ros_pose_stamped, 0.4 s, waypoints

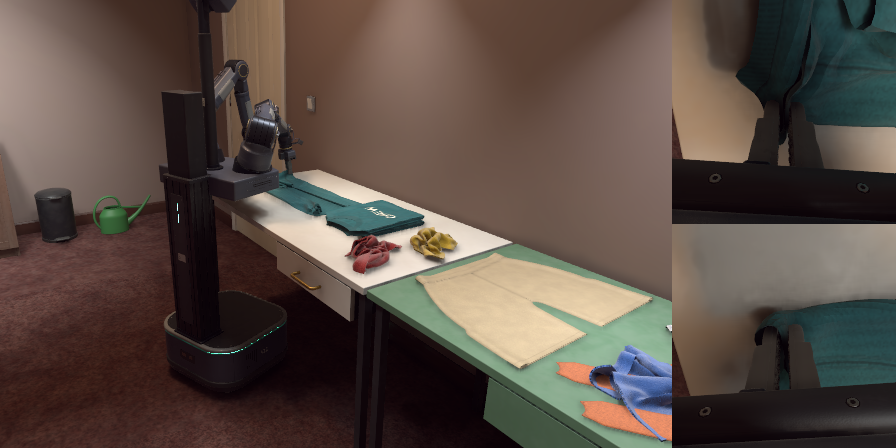R 604 120 821, 12 -6 -99, -34 -94 2, 7. L 398 195 822, -1 -1 -100, -35 -94 1, 7. Base. Camera -1464 -1656 1491, 77 54 -33, 58 -81 2
right_pose: {position: {x: 0.6045, y: 0.1196, z: 0.8214}, orientation: {x: 0.983, y: -0.173, z: 0.065, w: 0.020}}
right_gripper: {position: 0.0068}
left_pose: {position: {x: 0.3975, y: 0.1950, z: 0.8224}, orientation: {x: 0.984, y: -0.176, z: -0.004, w: 0.006}}
left_gripper: {position: 0.0070}
base: {forward: 0.0000, left: 0.0000, turn_left: 0.000}

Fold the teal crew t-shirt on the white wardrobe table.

right_pose: {position: {x: 0.5982, y: 0.0987, z: 0.8609}, orientation: {x: 0.982, y: -0.177, z: 0.071, w: -0.014}}
right_gripper: {position: 0.0026}
left_pose: {position: {x: 0.3908, y: 0.1743, z: 0.8606}, orientation: {x: 0.984, y: -0.176, z: 0.002, w: -0.029}}
left_gripper: {position: 0.0051}
